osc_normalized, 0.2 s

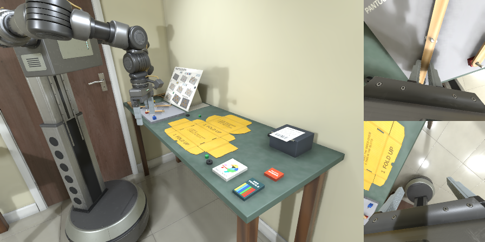R 552 -212 1000, 0 0 -100, 0 -100 0, 110. L 251 417 835, 0 0 -100, 8 -100 0, 19. Base. Camera 890 -866 1261, -26 89 -38, 97 24 -10

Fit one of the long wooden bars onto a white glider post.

[0.000, 0.000, 0.000, 0.000, 0.000, 0.000, -1.00, 0.000, 0.000, 0.000, 0.004, -0.004, -0.003, 0.47, 0.000, 0.000, 0.000]
